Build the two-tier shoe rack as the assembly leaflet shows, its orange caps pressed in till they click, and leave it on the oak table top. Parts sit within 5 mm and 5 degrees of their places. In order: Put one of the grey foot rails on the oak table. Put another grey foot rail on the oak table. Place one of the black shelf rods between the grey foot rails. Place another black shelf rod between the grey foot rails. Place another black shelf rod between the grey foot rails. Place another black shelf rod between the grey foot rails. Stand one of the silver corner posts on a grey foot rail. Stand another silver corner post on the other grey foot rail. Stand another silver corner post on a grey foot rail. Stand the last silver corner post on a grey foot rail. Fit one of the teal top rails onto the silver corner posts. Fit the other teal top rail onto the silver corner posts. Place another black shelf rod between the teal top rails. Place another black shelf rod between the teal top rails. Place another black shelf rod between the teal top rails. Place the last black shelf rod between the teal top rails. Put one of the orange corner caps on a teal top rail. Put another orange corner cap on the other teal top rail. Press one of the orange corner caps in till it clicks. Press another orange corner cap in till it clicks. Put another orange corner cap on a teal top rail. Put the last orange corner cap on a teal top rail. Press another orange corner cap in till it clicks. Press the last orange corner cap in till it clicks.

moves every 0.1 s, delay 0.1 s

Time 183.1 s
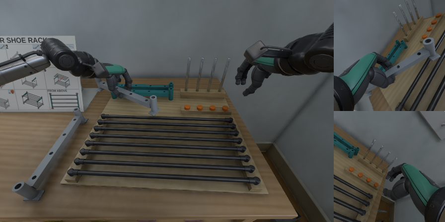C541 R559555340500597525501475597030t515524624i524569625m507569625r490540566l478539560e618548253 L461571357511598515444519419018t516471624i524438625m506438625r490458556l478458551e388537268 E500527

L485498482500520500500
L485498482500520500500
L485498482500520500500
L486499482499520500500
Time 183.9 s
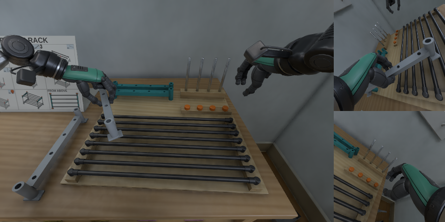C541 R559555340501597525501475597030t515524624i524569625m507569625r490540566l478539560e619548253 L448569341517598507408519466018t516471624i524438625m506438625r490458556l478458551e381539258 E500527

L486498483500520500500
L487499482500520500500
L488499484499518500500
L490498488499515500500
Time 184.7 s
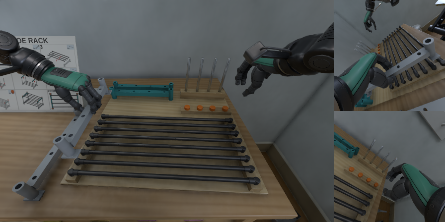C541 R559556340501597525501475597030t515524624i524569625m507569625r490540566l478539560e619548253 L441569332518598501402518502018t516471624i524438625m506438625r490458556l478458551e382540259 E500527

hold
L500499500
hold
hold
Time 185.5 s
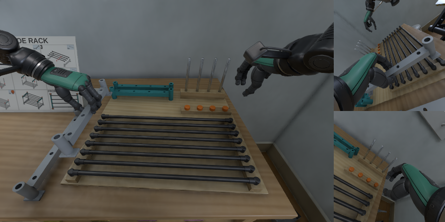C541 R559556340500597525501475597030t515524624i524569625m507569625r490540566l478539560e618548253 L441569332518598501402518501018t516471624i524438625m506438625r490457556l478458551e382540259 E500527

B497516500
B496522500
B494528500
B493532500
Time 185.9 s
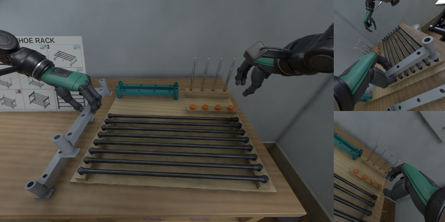C541 R558556340500597525501475597030t515524624i524569625m507569625r490540566l478539560e620548253 L441569332518598501402518501018t516471624i524438625m506438625r490457556l478458551e383540259 E500527

B493537500
B492541500
B491546500
B490549500
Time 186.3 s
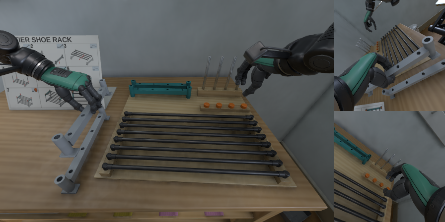C541 R559556340500597525501475597030t515524624i524569625m507569625r490540566l478539560e621548253 L441569332518598501402518501018t516471624i524438625m506438625r490457556l478458551e384540259 E500527

B490553500
B489555500
B489558500
B488560500
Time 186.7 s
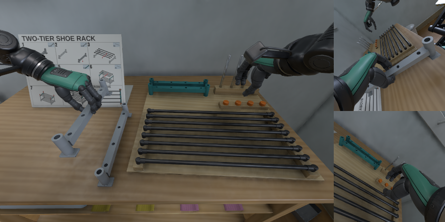C541 R559556340501597525501475597030t515524624i524569625m507569625r490540566l478539560e618548253 L441569332518598501402518501018t516471624i524438625m506438625r490457556l478458551e381540259 E500527

B488562500
B488562500
B488563500
B487563500
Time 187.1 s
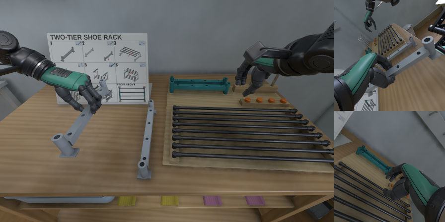C541 R559556340501597525501475597030t515524624i524569625m507569625r490540566l478539560e622548254 L441569332518598501402518501018t516471624i524438625m506438625r490457556l478458551e385540259 E500527

B487562500
B488561501
B489559501
B489557500
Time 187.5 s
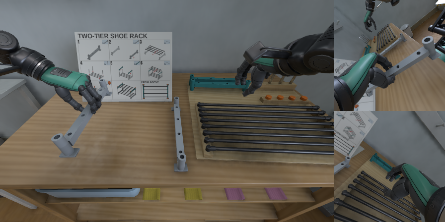C541 R559556340501597525501475597030t515524624i524569625m507569625r490540566l478539560e622548254 L441569332518598501402518501018t516471624i524438625m506438625r490457556l478458551e385540260 E500527

B489555500
B490552500
B491548500
B491544500
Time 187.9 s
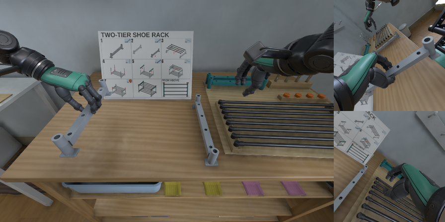C541 R559555340501597525501475597030t515524624i524569625m507569625r490540566l478539560e621548254 L441569332518598501402518501018t516471624i524438625m506438625r490457556l478458551e384540259 E500527

B492540500
B493536500
B494531500
B495525500
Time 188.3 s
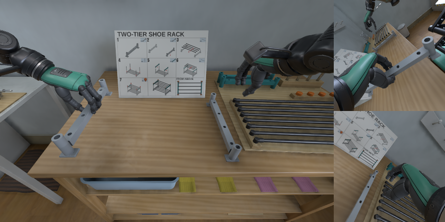C541 R559556340501597525501475597030t515524624i524569625m507569625r490540566l478539560e620548254 L441569332518598501402518501018t516471624i524438625m506438625r490457556l478458551e384540259 E500527

B496520500
B497514500
B498509500
hold
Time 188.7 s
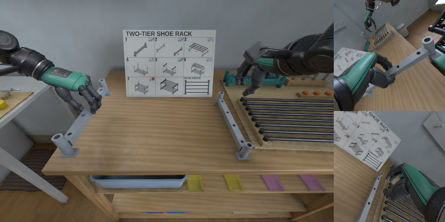C541 R559556340501597525501475597030t515524624i524569625m507569625r490540566l478539560e619548253 L441569332518598501402518501018t516471624i524438625m506438625r490457556l478458551e382540259 E500527

hold
hold
hold
hold
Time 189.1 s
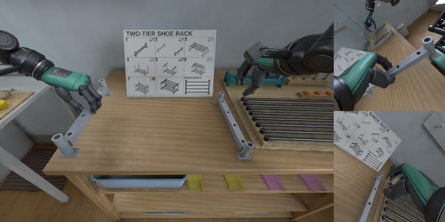C541 R558556340501597525501475597030t515524624i524569625m507569625r490540566l478539560e618548253 L441569332518598501402518501018t516471624i524438625m506438625r490457556l478458551e381540259 E500527

L499502501
L500513508501500501500
L501526515
L501537522501500502500
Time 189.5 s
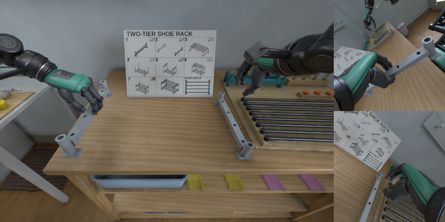C541 R559556340501597525501475597030t515524624i524569625m507569625r490540566l478539560e619548253 L441572335517598501402517501018t516471624i524438625m506438625r490457556l478458551e382541260 E500527

L501541524502500502500
L501536519
L501525511501499501500
L500512504
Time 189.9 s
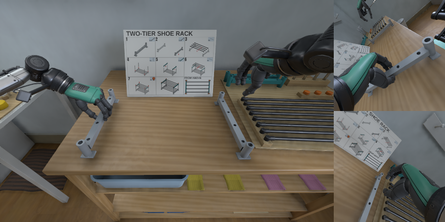C541 R559556340501597525501475597030t515524624i524569625m507569625r490540566l478539560e619548253 L441588343516599503401516502018t516471624i524438625m506438625r490457556l478458551e387546265 E500527

hold
hold
hold
hold
L501502500501501500500t500495499i499502500m500502499
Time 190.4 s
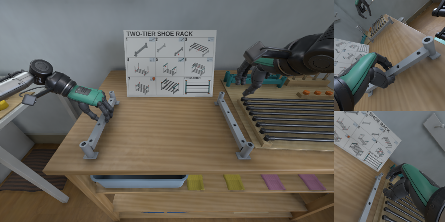C541 R559556340501597525501475597030t515524624i524569625m507569625r490540566l478539560e619548253 L441590344515599503401515501018t516471624i524438625m506438625r490457556l478458551e388547266 E500527

L501505501t499500500i500501500m500501500
Lt500501500i500499500m500499500
L500501500500500501500t500501500i500498500m500498500
Lt500502500i500497500m500497500
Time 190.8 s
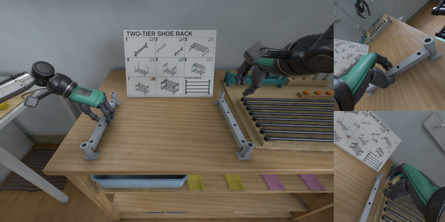C541 R559556340501597525501475597030t515524624i524569625m507569625r490540566l478539560e619548253 L442591344515599504401515502021t515473624i523436625m506436626r490457556l478458551e388548266 E500527

Lt500502500i500497500m500497500
Lt500504500i500496500m500494500r500501504l500501503
R496503500501500500500t500504500i500497500m500497500 L500495500t500503500i500496500e499495500
R487510501503500500500t501507499i499496499m499496499r500500499l501500499 L500484500r500502506l501502506e498491500
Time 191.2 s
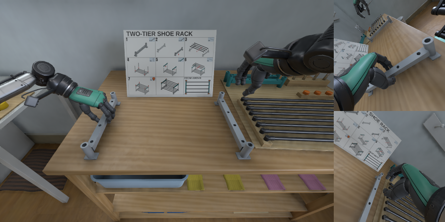C541 R559556340501597525501475597030t515524624i524569625m507569625r490540566l478539560e618548253 L441591344514599504401514502029t515475624i523432625m506431626r490458558l478459552e388548267 E500527

R477518501504500500500t500500501i500499500m500498500r500501500l501500500 L500472500r500500504l501501503
R469525502506500500500t500503499i499498499m500497499r500501500 L501463499500498499500i500499500r500499503
R464529502507500500500t501515496i499492498m500492497r500500498l500501498 L503464500501494499500t500496500i500504500m500505500r500501504l500500504
R462531502508500500500t500502500i500500501m500499500r500499500l500501500 L507477499501488498500i500501500m500502499l500500503
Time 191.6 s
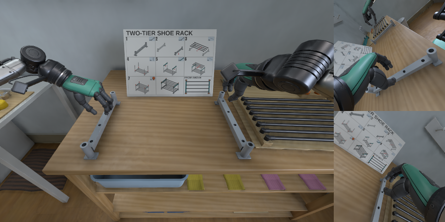C541 R548564341501595532501468595021t515529624i523565625m506565625r490541566l479539560e616553256 L442579344515599504401515500032t515476624i524430625m506429626r490458563l478460556e387543266 E500527

R464528502507500500500t500495501m500503501r500500501l500500501 L509490499502484497500t500499500m500501500
R471522502506500500500i501504501 L510497499502482497500t500501500i501500500m500501500
R481515501504500500500t500496501 L511499499503482497500t500496499i500503499m500504499r500500499
R492507500 L511499499503482497500t500498500i500503500m500502500r501500500
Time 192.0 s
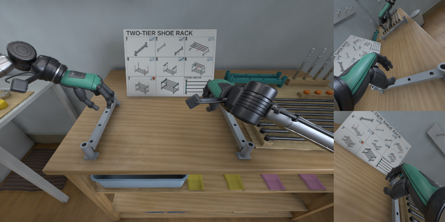C541 R534575343501591541501459591022t515528624i524565625m506566625r490540566l479539560e608563262 L446575344517598512405519475025t515473624i524433625m506433625r490460566l478461559e382542259 E500527

L511500498503482497500t500497500i499501500m500501500r500500499
L511499499502482496500t500502501i500499501r500500501e492494485
L511500499502482496500t500499500i500500501m500501500
L511499499503481497500t500501500m500500501
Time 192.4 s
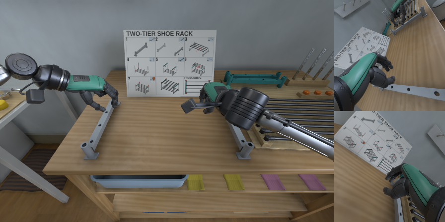C541 R534576343501591541501459591023t515528624i524566625m506566625r490540566l479539560e607564262 L451575344518597519416525452023t515472624i524433626m506435625r490460566l478461559e379541253 E500527

L511501498503482497500i500501500m500499500
L511499499503482497500
L511499499502482497500
L512499499502482497500
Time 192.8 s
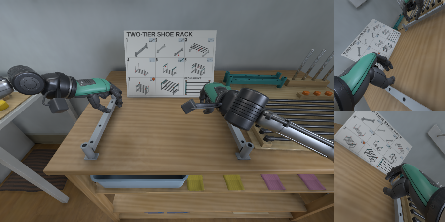C541 R534576343501591541501459591023t515528624i524566625m506566625r490540566l479539560e607564262 L455575344516595526430529435023t515472624i524434626m506434625r490460566l478461559e377540251 E500527

L512499499502482497500
L512500499502481497500
L511499500503481497500
L511500500503481497500
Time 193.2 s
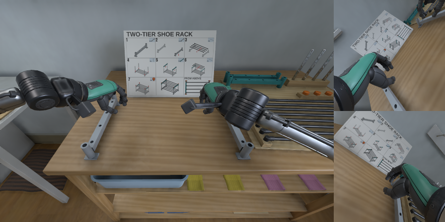C541 R534576343501591541501459591023t515528624i524566625m506566625r490540566l479539560e607564262 L460575343512594532451534420023t515473624i524434626m506434625r490460566l478461559e378541252 E500527

L512499500503482497500
L511499500503482497500e510505517
L511499500503481497500
L512499500502482497500
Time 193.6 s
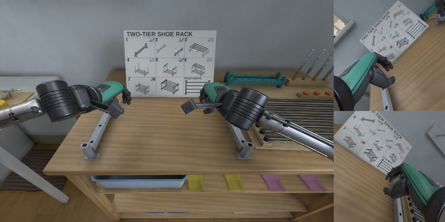C541 R534576343501591541501459591023t515528624i524566625m506566625r490540566l479539560e607564262 L464575344507592538475539411023t515473624i524434626m506434625r490460566l478461559e381543257 E500527

L511500499502483497500
L508499499502486498500
L506499500502491499500
L503500500501496500500
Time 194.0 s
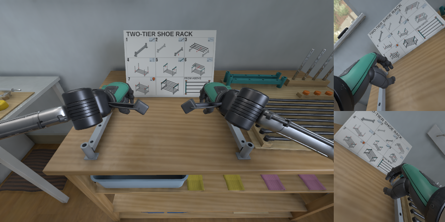C541 R534576343501591541501459591023t515528624i524566625m506566625r490540566l479539560e607564262 L468575344502591542496542409023t515473624i524434626m506434625r490460566l478461559e387547265 E500527

hold
hold
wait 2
B500499500
B499496500
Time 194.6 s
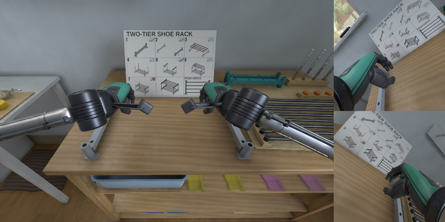C541 R534576343501591541501459591023t515528624i524566625m506566625r490540566l479539560e607564262 L468575344501591542498542409023t515473624i524434626m506434625r490460566l478461559e388547267 E500527

B498490500
B497484500
B496478500
B495472500
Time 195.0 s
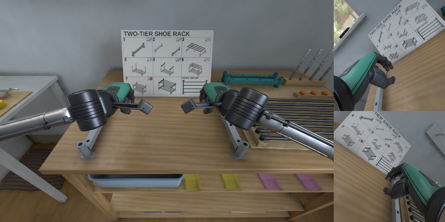C541 R534576343501591541501459591023t515528624i524566625m506566625r490540566l479539560e607564262 L468575344501591542498542409023t515473624i524434626m506434625r490460566l478461559e389547267 E500527

B495466500
B494462500
B492457500
B491453500
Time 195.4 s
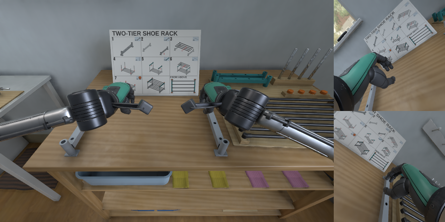C541 R534576343501591541501459591023t515528624i524566625m506566625r490540566l479539560e605564262 L468575344501591542498542409023t515473624i524434626m506434625r490460566l478461559e386547267 E500527

B491449500
B491446499
R500500500 B490442499
B489440500
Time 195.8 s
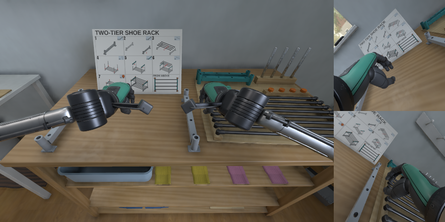C541 R534576343501591541501459591023t515528624i524566625m506566625r490540566l479539560e604564263 L468575344501591542498542409023t515473624i524434626m506434625r490460566l478461559e385547267 E500527

B489438500
B489437500
B489435500
B489435500
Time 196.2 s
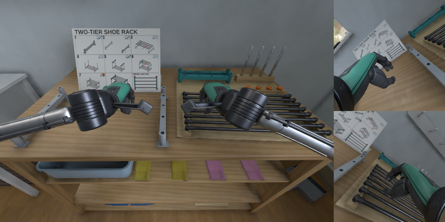C541 R534576343501591541501459591023t515528624i524566625m506566625r490540566l479539560e604564263 L468575344501591543498543410023t515473624i524434626m506434625r490460566l478461559e385547267 E500527

B489436499
B489437499
B489439500
B489441500
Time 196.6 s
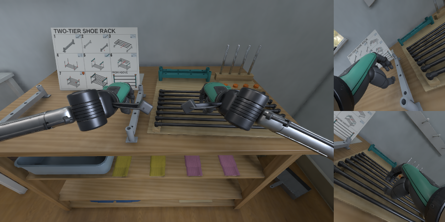C541 R534576343501591541501459591023t515528624i524566625m506566625r490540566l479539560e604564263 L468575344501591542498542409023t515473624i524434626m506434625r490460566l478461559e385547267 E500527

B490443500
B491446500
B491450500
B492454499
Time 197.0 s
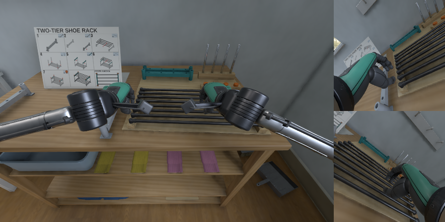C541 R533576343501591541501459591023t515528624i524566625m506566625r490540566l479539560e607564262 L468575344501591542498542409023t515473624i524434626m506434625r490460566l478461559e388547267 E500527

B493459500
B494464500
B494469500
B495474500
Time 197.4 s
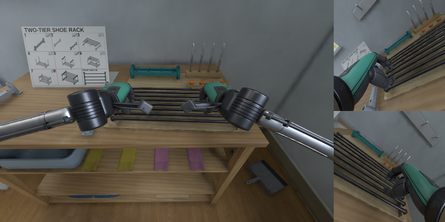C541 R533576343501591541501459591023t515528624i524566625m506566625r490540566l479539560e607564262 L468575344501591542498542409023t515473624i524434626m506434625r490460566l478461559e388547267 E500527

B496479500
B498485500
B499492500
hold
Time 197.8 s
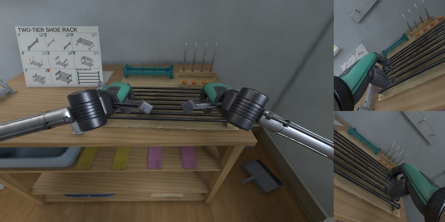C541 R533576343501591541501459591023t515528624i524566625m506566625r490540566l479539560e606564262 L468575344501590543498543410023t515473624i524434626m506434625r490460566l478461559e387548267 E500527

L498500500
hold
hold
hold
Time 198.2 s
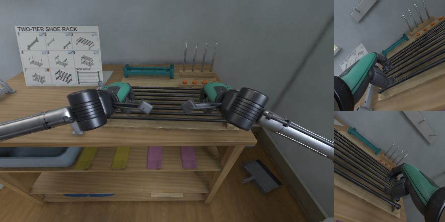C541 R534576343501591541501459591023t515528624i524566625m506566625r490540566l479539560e607564262 L468575344501591542498542409023t515473624i524434626m506434625r490460566l478461559e389547267 E500527

hold
hold
R499512498500502500500 L498512501500502500500
R498524496500503500500 L497524503500503500500
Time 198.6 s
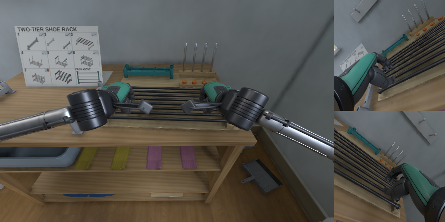C541 R534576343501591541501459591023t515528624i524566625m506566625r490540566l479539560e607564262 L468575344501590543498543410023t515473624i524434626m506434625r490460566l478461559e388547267 E500527

R498529495500503500500 L497528503500503500500
R498524497t500503500i500498500m500498500 L498524502t500498500i500504500m500502500
R499521498500501500500t500505500i500495500m500496500 L499521500500501500500t500496500i500506500m500505500
R500518499t500505500m500496500 L499518500t500496500i500506499
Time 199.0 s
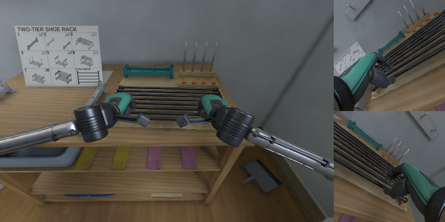C541 R533588341502591541504459591018t515531624i524563625m506564625r490540566l479539560e606569260 L467587345502591542495542410019t515471624i524438626m506436625r490460566l478461559e387552264 E500527

R500510500t500505500i500495500m500496500 L500510500t500496500i500506499m500505500
Rt500504500i500495500m500496500 L500503500t500496500i500505500m500505500
Rt500504500i500495500m500496500 Lt500496500i500499500m500505500
R500500499t500499500i499500500m500496500 Lt500498500m500505500
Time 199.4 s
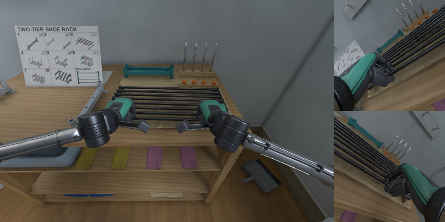C541 R533591341502591541505459591010t515534625i524559626m506560625r490540566l479539560e606570259 L467590345502591542494542410010t515467624i524442626m506441625r490460566l478461559e387553264 E500527

Rt500504499i499497499m500499500 Lt500499500i500502500m500501500
Rt501511496i499494498m500497498r500500498l500500498 Lt500493498i499506499m500503498r500500498
Rt502517494i499491497m499494497r500500497l501500497 Lt501486495i499509497m499506496r500500497l501500497
Rt502518494i498491497m499493497r500500497 Lt502483494i498509497m499508496r500500497
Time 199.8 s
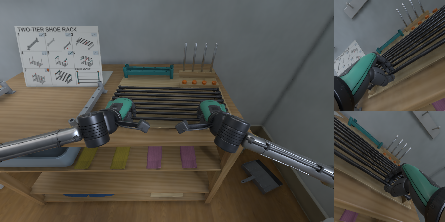C541 R533591341502591541505459591008t515536624i524558626m507559625r490540565l479539559e606570259 L467590345502591542494542410008t515466624i524442626m507442625r490460565l478461559e387553264 E500527

R500498500m499493497r500500497l501501497 L500498500r500500497
R500490500r500500497 L500490500i498509497r500500497l501500498
R500481500r500500497l500500498e501492505 L500481500r500500497l500500498e498490502
R501475501r500500497l500500498e502489506 L500475499500499500500r500500497l500500498
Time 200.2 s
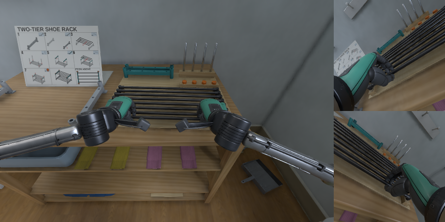C541 R533587341502591541505459591007t515536624i523558626m506559625r490540561l479540555e606568260 L467586345503591542494542410007t515465624i524443626m506443625r490460561l479460555e387551264 E500527

R502473502500499500500e502489506 L501474498r500500497l500500498
R503472503500497500500r500501497l500501498 L502473496500497500500
R503474504500496500500 L503474496500496500500r500499498l500499498
R503482503 L502482497
